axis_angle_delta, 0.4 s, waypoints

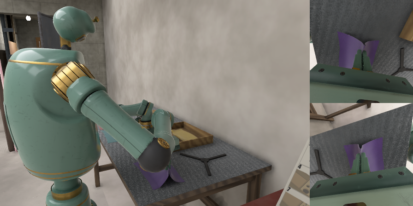R 391 -187 80, 9 -1 -100, -99 4 -9, 2. L 398 9 80, 9 0 -100, 100 -3 9, 2. Base. Camera -1 -921 540, 41 89 -22, 91 -42 -1

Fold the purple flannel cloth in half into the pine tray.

right position: 1.1 1.4 4.7; rotation: -0.02 -1.00 0.05 8.8; gripper: 0.1
left position: 1.0 1.4 4.7; rotation: -0.01 -1.00 0.03 8.7; gripper: 0.2
